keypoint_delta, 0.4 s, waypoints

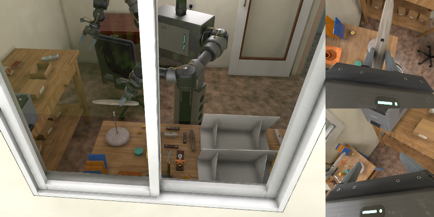R -496 838 1638, -44 73 -52, -69 10 72, 110. L -247 1014 1290, -54 84 4, 7 0 100, 30. Base. Camera 1323, -1 64 77, 100 1 0

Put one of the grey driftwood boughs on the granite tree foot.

R500500500 L481551536497500470501500529 B500500500
